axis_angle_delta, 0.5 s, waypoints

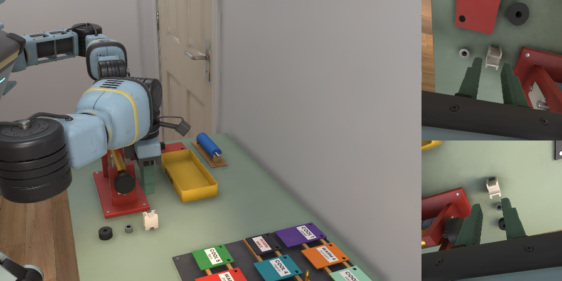R 505 -118 910, 0 0 -100, 22 -98 0, 28. L 407 209 870, 0 0 -100, 26 -96 0, 28. Base. Camera 564 -938 1381, 9 91 -41, 100 -10 0

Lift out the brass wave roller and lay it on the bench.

right position: -4.3 7.5 6.0; rotation: 0.00 0.01 -1.00 43.9; gripper: 4.9
left position: -0.7 2.6 6.0; rotation: -0.32 0.41 0.85 0.3
base: 0.0 0.0 0.0
